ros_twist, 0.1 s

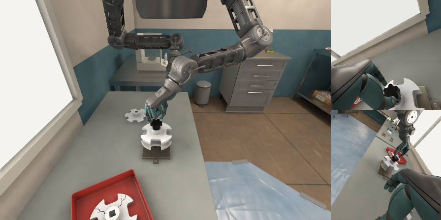R 85 11 1055, 0 0 -100, 89 -45 0, 72, tips 15 3 125, 23 90 126, 7 91 125, -10 40 66. L 385 -134 1039, 1 0 -100, -24 97 0, 20, tips 21 -24 124, 14 -74 125, 7 -45 63, -10 -43 56. Base. Camera 873 -196 1407, -82 16 -55, 19 98 0

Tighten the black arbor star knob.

right_twist: {linear: {x: 0.000, y: 0.000, z: 0.000}, angular: {x: 0.00, y: 0.00, z: 0.00}}
right_gripper: {position: 0.072}
right_thumb: {thumb_x: 0.000, thumb_y: 0.000, thumb_z: 0.000}
right_index: {index_x: 0.000, index_y: 0.000, index_z: 0.000}
right_middle: {middle_x: 0.000, middle_y: 0.000, middle_z: 0.000}
right_ring: {ring_x: 0.000, ring_y: 0.000, ring_z: 0.000}
left_twist: {linear: {x: -0.057, y: 0.082, z: 0.148}, angular: {x: 0.00, y: 0.00, z: 0.18}}
left_gripper: {position: 0.048}
left_thumb: {thumb_x: -0.017, thumb_y: 0.111, thumb_z: 0.000}
left_index: {index_x: 0.001, index_y: -0.107, index_z: -0.001}
left_middle: {middle_x: 0.000, middle_y: 0.000, middle_z: 0.026}
left_ring: {ring_x: 0.000, ring_y: 0.015, ring_z: 0.030}
cmd_vel: {linear: {x: 0.000, y: 0.000}, angular: {z: 0.00}}
